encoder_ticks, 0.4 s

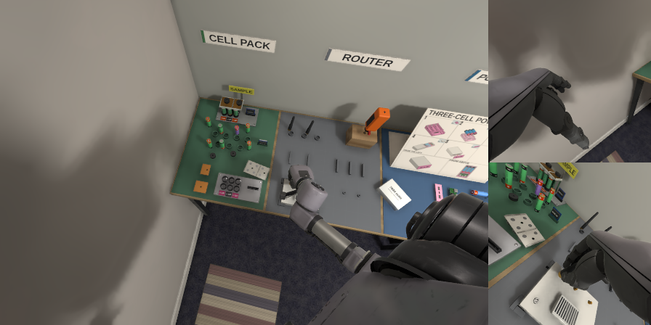R joints -28 4 95 -31 -44 62, 278 -355 68, -1 0 -100, 75 -66 -1, 8, tips 15 35 124, 21 57 125, 5 58 125, -12 43 56, -28 40 51. L joints -63 8 141 -16 -35 49, 196 293 269, 22 -20 -96, -89 -45 -11, 96, tips 15 12 123, 26 -105 124, 5 -106 125, -16 -106 122, -40 -102 103. Torso joints 675. Base. Camera 202 -37 960, 27 -24 -93, -66 -75 0
1725,2094,3134,1694,1551,2757,8,15,35,124,21,57,125,5,58,125,-12,43,56,-28,40,51,1330,2137,3654,1871,1654,2606,96,15,12,123,26,-105,124,5,-106,125,-16,-106,122,-40,-102,103,675,0,0,2048

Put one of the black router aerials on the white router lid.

1848,2015,3046,1568,1217,3190,0,16,46,120,21,53,124,5,51,121,-12,43,56,-27,40,51,1330,2136,3655,1873,1654,2605,96,15,12,123,26,-105,124,5,-106,125,-16,-106,122,-40,-102,103,675,0,0,2048
